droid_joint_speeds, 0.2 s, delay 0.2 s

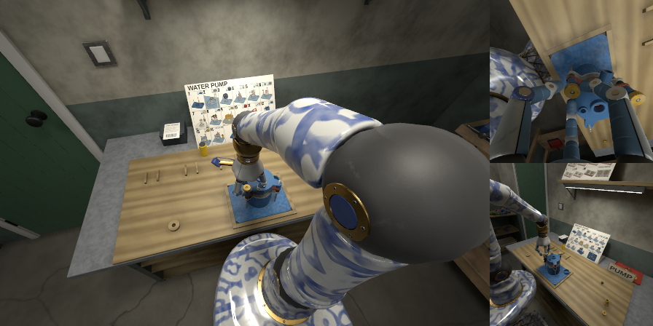R joints 4 -6 10 132 1 53 58, 343 36 170, 1 0 -100, 62 -79 1, 31, tips 0 -23 146, 20 12 147, -20 12 147. Torso joints 523. Base. Camera 14 131 703, 62 -17 -77, -26 -97 0

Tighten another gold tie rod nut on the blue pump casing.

[-0.14, 0.02, -0.15, -0.02, -0.02, 0.01, -2.09, 0.79, 0.000, 0.000, 0.000, 0.000, 0.000, 0.000, 0.000, 0.000, 0.000, 0.000, 0.000, 0.000, 0.00]
